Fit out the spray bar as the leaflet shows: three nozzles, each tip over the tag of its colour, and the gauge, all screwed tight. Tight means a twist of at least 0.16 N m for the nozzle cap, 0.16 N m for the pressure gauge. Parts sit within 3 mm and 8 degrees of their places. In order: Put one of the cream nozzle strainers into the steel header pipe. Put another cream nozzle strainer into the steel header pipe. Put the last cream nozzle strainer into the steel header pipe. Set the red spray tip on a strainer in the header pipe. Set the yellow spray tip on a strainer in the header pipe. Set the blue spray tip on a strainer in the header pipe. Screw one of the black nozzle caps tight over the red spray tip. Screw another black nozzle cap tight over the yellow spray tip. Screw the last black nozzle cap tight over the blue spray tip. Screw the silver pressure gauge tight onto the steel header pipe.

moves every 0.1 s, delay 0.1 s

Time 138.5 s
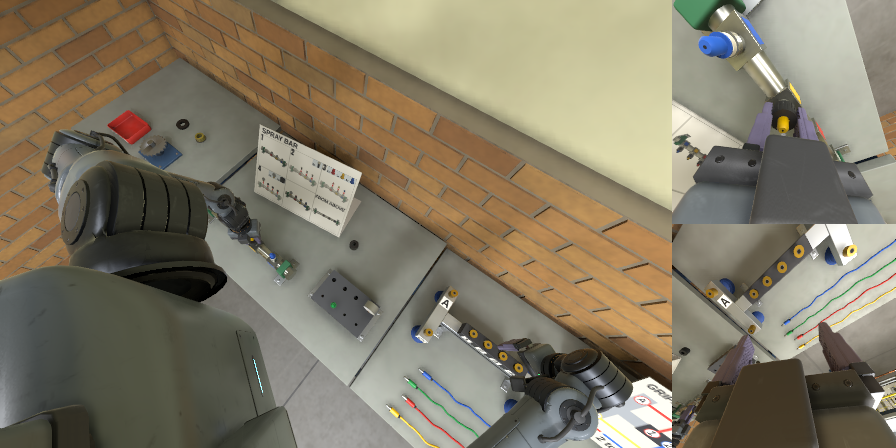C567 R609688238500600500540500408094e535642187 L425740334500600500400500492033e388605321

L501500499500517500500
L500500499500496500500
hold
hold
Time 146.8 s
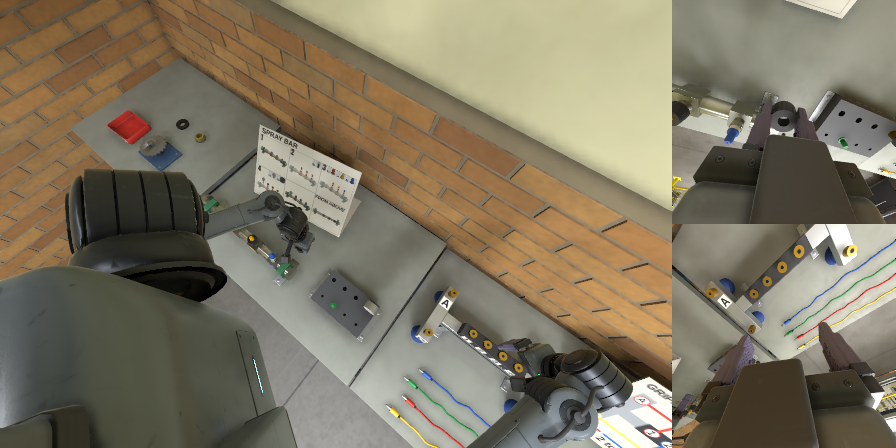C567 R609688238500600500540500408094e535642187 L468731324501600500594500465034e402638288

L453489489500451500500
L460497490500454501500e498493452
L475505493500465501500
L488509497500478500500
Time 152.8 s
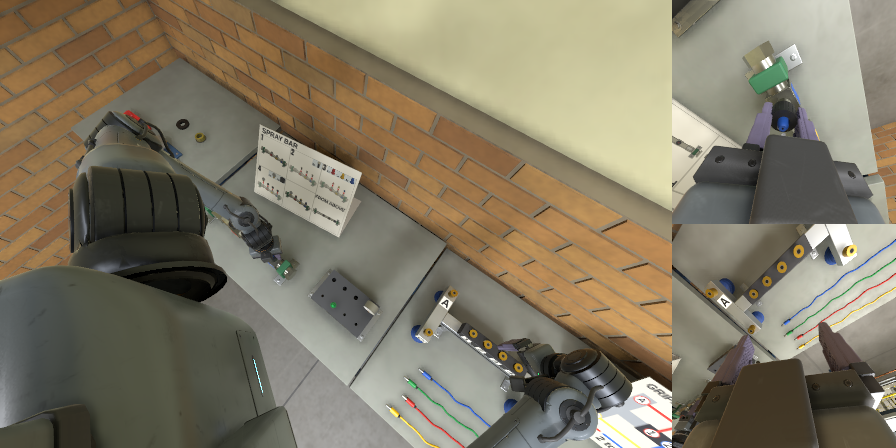C567 R609689238500600500540500408094e535642187 L445739318500600500402500481034e400608333

L501501500500534500500
L501501500500548500500
L501501500500554500500
L501501500500555500500
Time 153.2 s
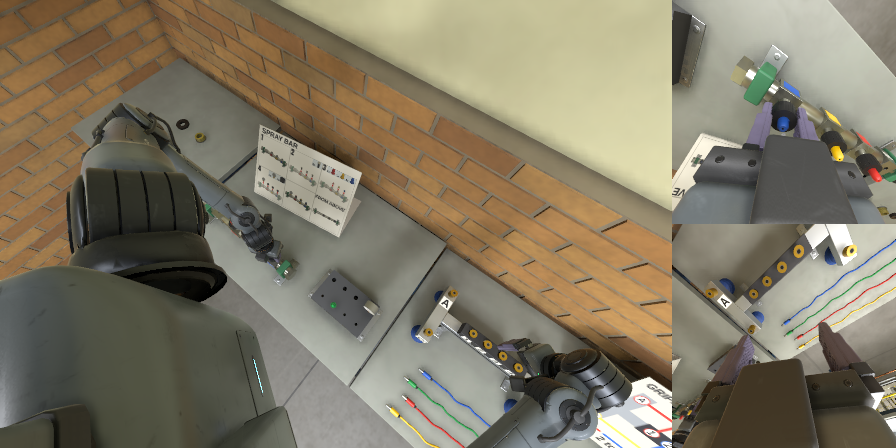C567 R609689238500600500540500408094e535642187 L445739318500600500410500543034e405606338

L501501500500556500500
L501501500500553500500
L501501500500536500500
L501501500500518500500
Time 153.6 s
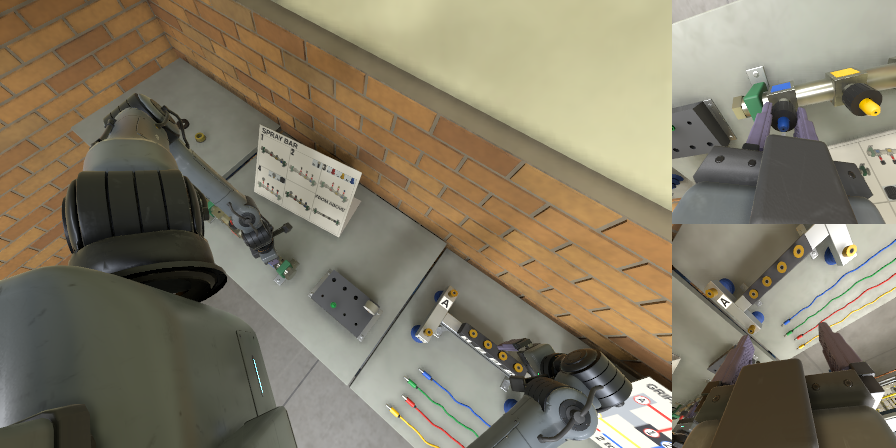C567 R609689238500600500540500408094e535642187 L445739318500600500462500592034e409605341

L501501500500511500500
L500501500500510500500
L501501500500510500490
L501501500500509500514
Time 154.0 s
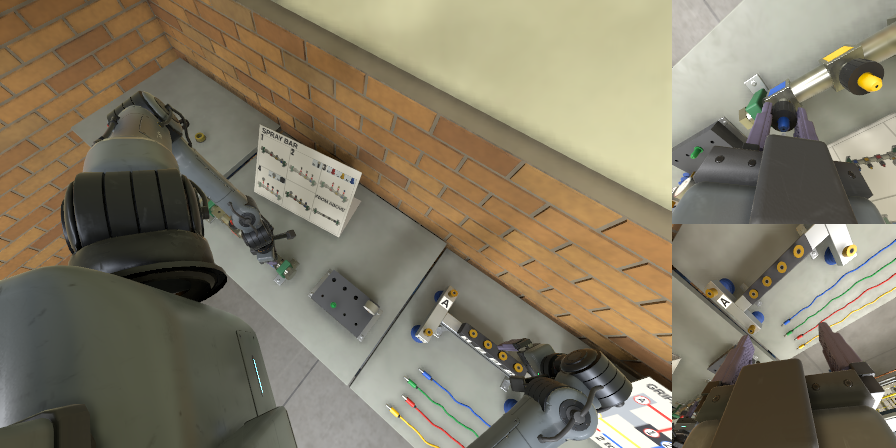C567 R609688238500600500540500408094e535642187 L445739318500600500484500599034e410605342

L501501500500505500513
hold
L500501500500500500500
hold
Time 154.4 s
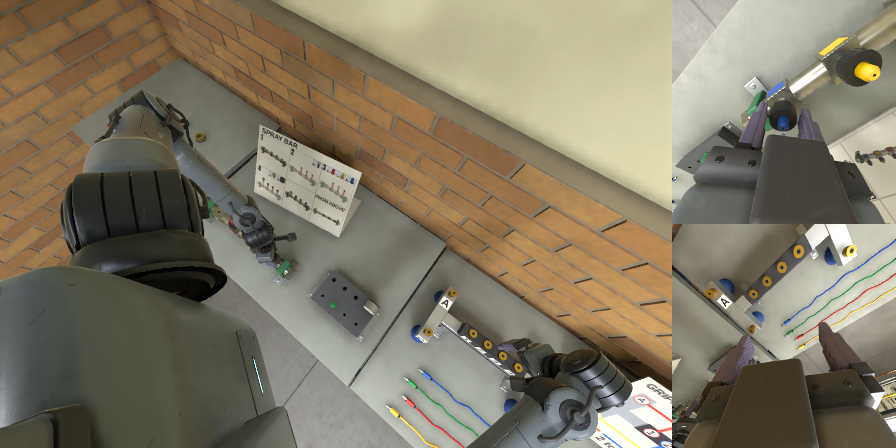C567 R609688238500600500540500408094e535642187 L445739319500600500493500600048e410605342

hold
hold
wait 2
L500500500500487500500
L500500500500473500500
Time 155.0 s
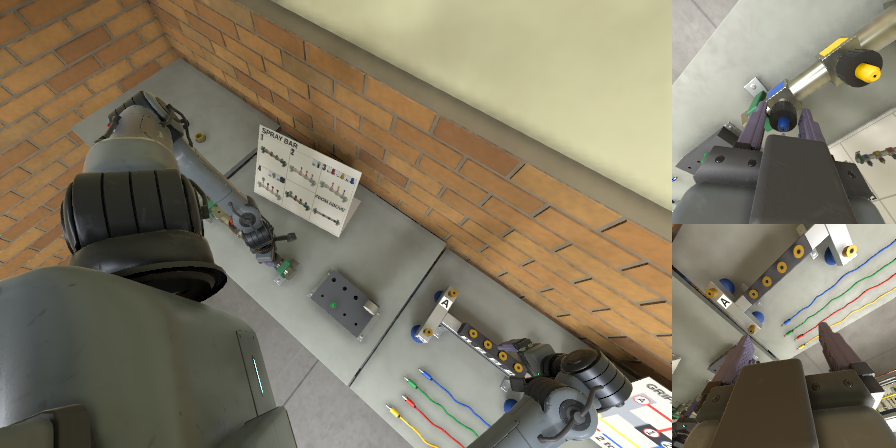C567 R609688238500600500540500408094e535642187 L445740319500600500493500600047e410605342

L500500500500460500500e491503493
L500500500500451500500
L500500499500447500500
L501500500500446500500
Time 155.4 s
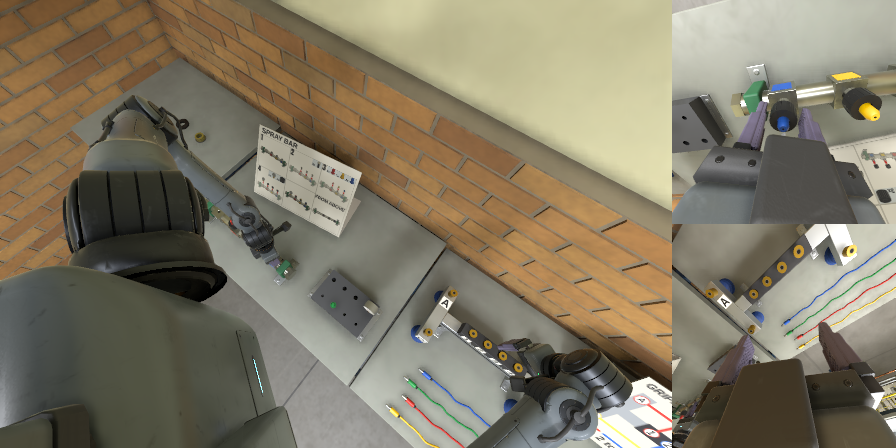C567 R609688238500600500540500408094e535642187 L445739318500600500440500580047e407605339

L500500500500446500500
L499500500500446500500
L500500500500446500500
L500500500500446500500e485507483
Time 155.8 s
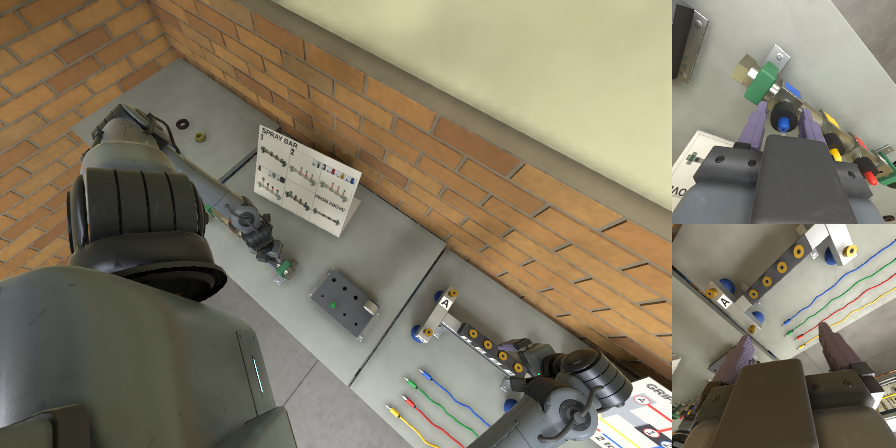C567 R609688238500600500540500408094e535642187 L445739318501600500400501508047e402607335

L500500500500446501500
L499501500500446501500
L501501500500447500500
L500500499500446500500
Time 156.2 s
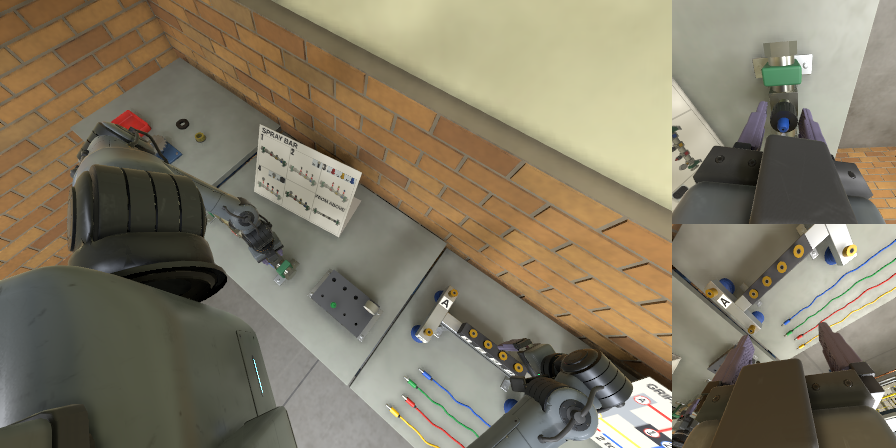C567 R609688238500600500540500408094e535642187 L445739319500600500427500431047e396610327

L500500500500446500500
L500500501500446500500e485514463
L500500500500446500500
L500500499500447500500
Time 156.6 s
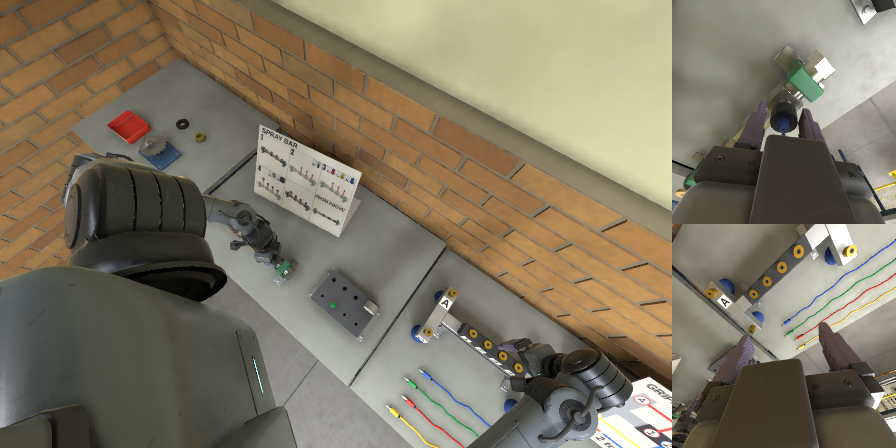C567 R609688238500600500540500408094e535642187 L445739319500600500502500400047e389615313

L500500500500447500500
L500500500500446500500
L501501500500446500500
L501501500500446500500
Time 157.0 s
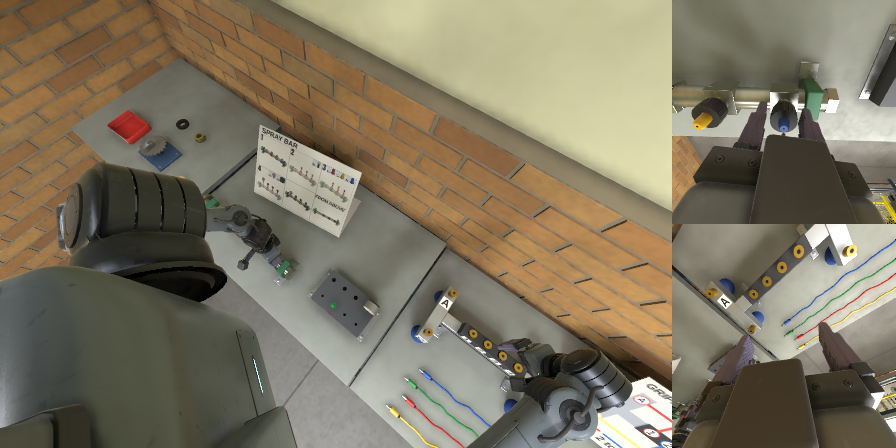C567 R609688238500600500540500408094e535642187 L445739318500600500582499443047e388625288

L500500500500447501500
L500500500500447501500
L501500500501446500500
L500500500500448500500e523515460
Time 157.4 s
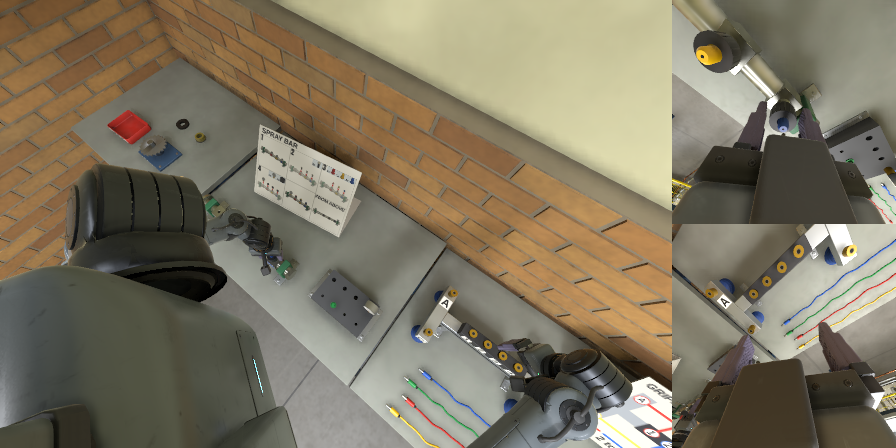C567 R609688238500600500540500408094e535642187 L445739319500600500599500513047e393632273

L500500500500457500500
L500500501501468500479
L500501500500483500500
L500500500
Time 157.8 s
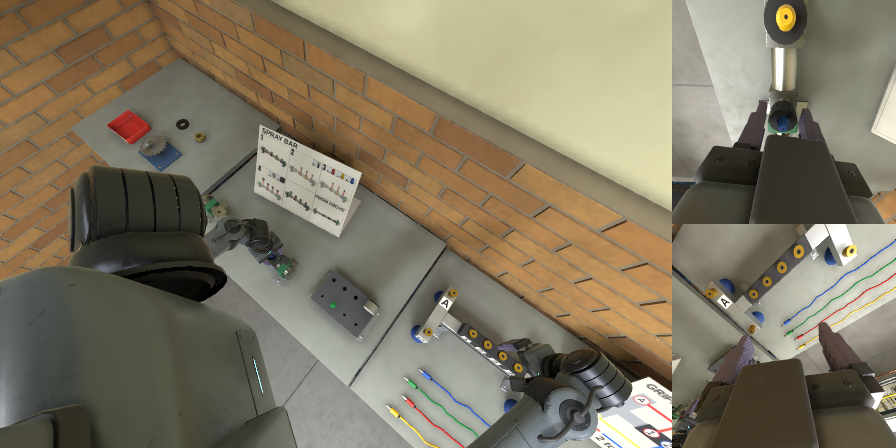C567 R609688238500600500540500408094e535642187 L445739318501600500570500572047e403637258

hold
hold
hold
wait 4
L501499501
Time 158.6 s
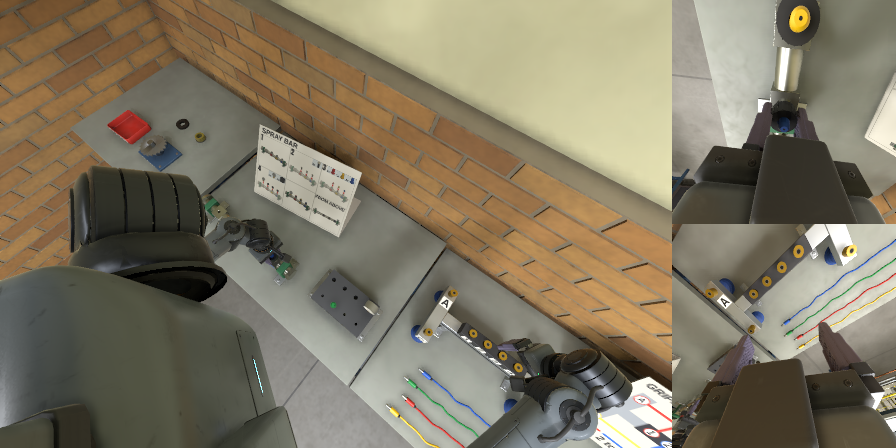C567 R609689238500600500540500408094e535642187 L445740318500600500567500574034e404638258

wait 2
L501499501501513500500
L501499501501527500500
L501499501500540500500e476488532
L501499501500550500500
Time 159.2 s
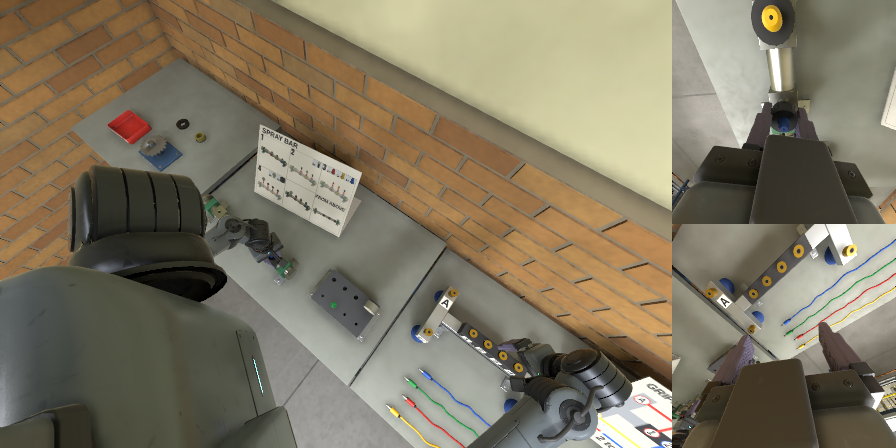C567 R609689238500600500540500408094e535642187 L445740318500600500585500553034e400636261

L501499502501554500500
L502499502501554500500
L502499502500554500500
L502499501500554500500e490480550
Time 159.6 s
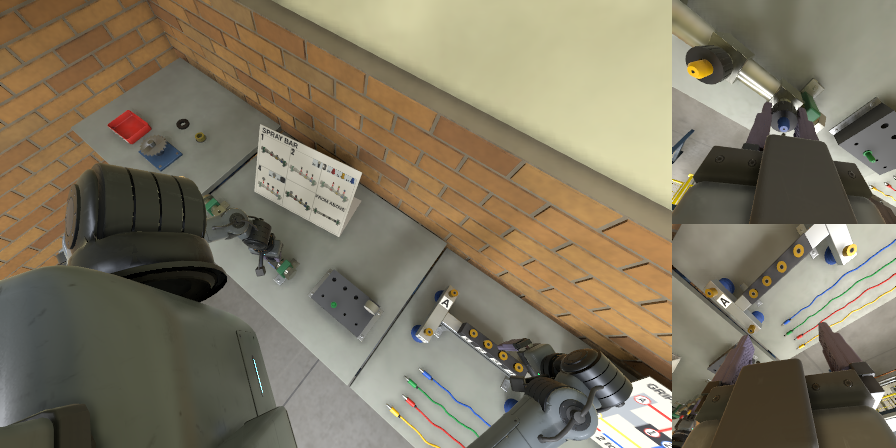C567 R609689238500600500540500408094e535642188 L445740318500600500597500474034e390629280

L502499501501555500500
L502499501500555500500
L502499501500554500500
L502499501500555499500
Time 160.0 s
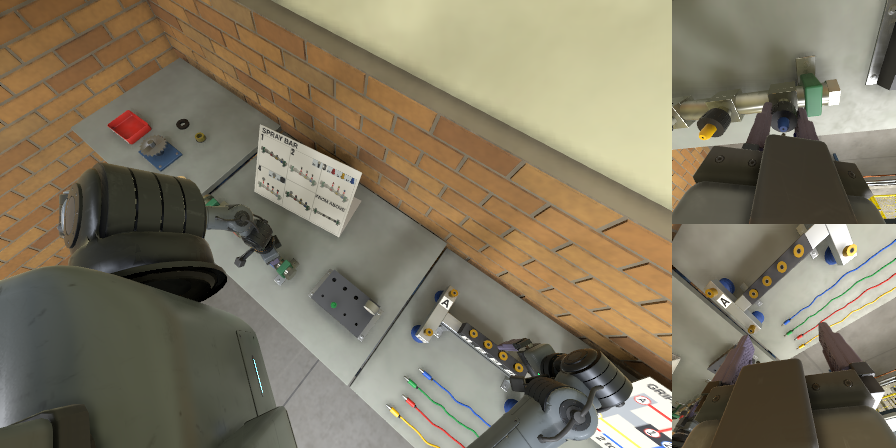C567 R609688238500600500540500408094e535642187 L444740318500600500536500407034e388619306

L502499501500555499500
L503499501500554500500
L503499500500554500500
L502499500500554499500
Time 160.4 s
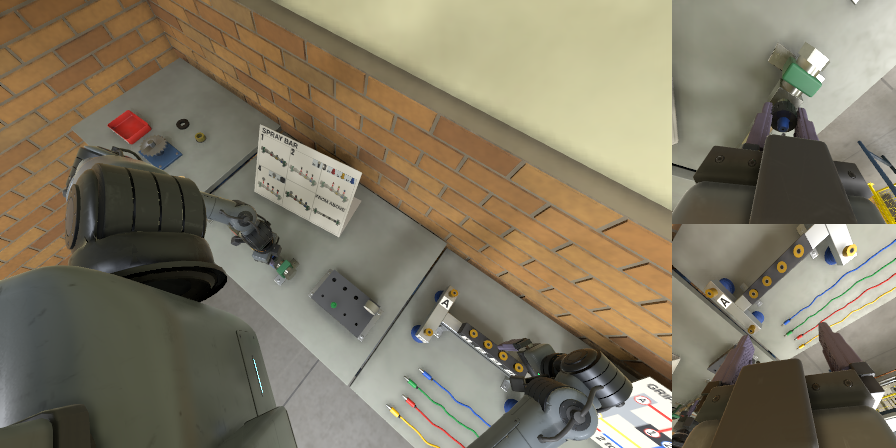C567 R609688238500600500540500408094e535642187 L444740318500600500464500407034e391614319

L502499500500554499500
L502499500500554500500
L502499500500554500500
L502499500500551500500
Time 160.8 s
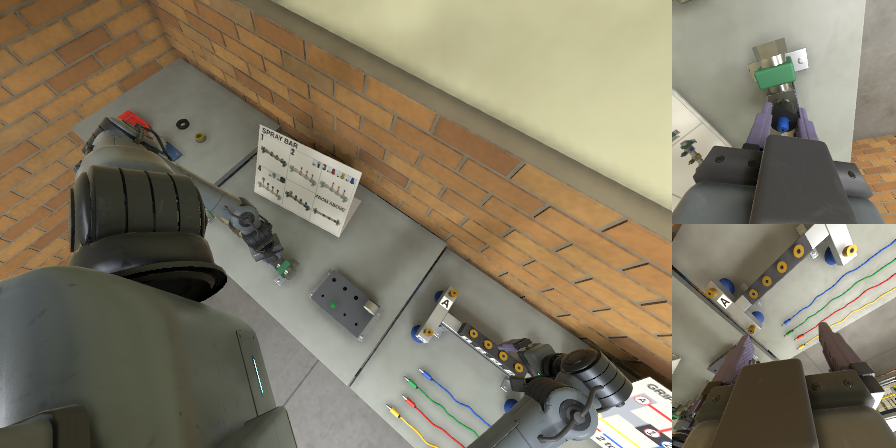C567 R609688238500600500540500408094e535642187 L444740319500600500406500465034e399609331

L502499500500538500500
L501499500500525500500
L501499500500519500500
L501499500500517500500
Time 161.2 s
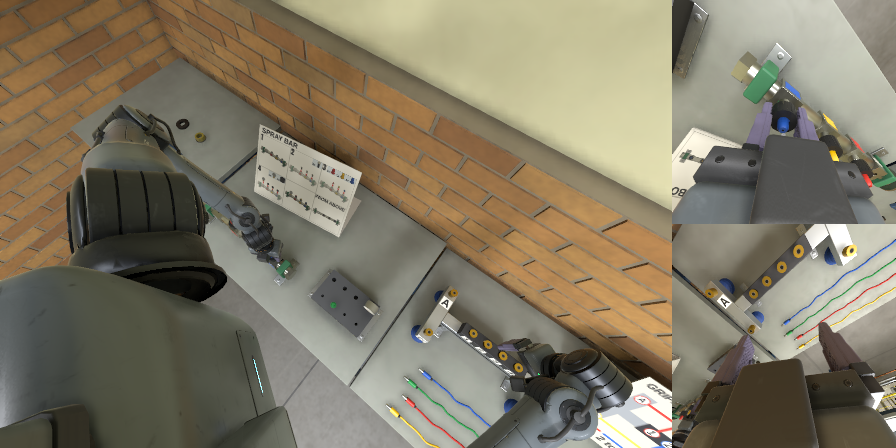C567 R609688238500600500540500408094e535642187 L445740319500600500402500517034e403607336

L501499500500517500500
L501499500500520500500
L501499500500533500500
L501499500500547500500
